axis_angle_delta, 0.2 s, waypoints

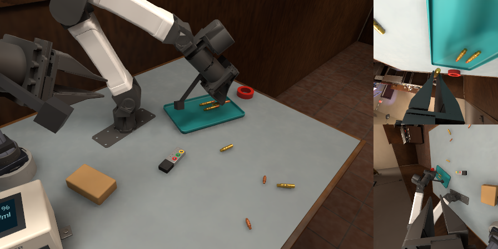R 286 81 323, 1 86 -50, 11 -50 -86, 19. L 252 513 71, 36 58 -73, -86 52 -1, 9. Camera 584 -111 527, -46 64 -62, 79 62 5

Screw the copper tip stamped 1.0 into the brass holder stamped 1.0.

left position: -1.1 1.0 -2.0; rotation: -0.18 0.15 0.97 5.6; gripper: 0.4
